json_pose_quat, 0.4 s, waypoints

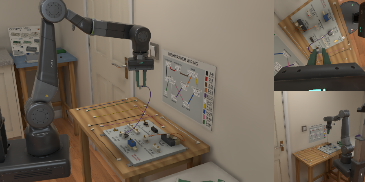R 511 11 272, 2 4 -100, -99 16 -1, 17. Base. Camera 215 -1306 723, 19 92 -34, 98 -21 -1
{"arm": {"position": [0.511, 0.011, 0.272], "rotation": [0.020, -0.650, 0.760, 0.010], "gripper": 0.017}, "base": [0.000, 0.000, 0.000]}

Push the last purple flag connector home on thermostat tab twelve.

{"arm": {"position": [0.550, -0.053, 0.183], "rotation": [0.114, -0.730, 0.663, 0.115], "gripper": 0.000}}
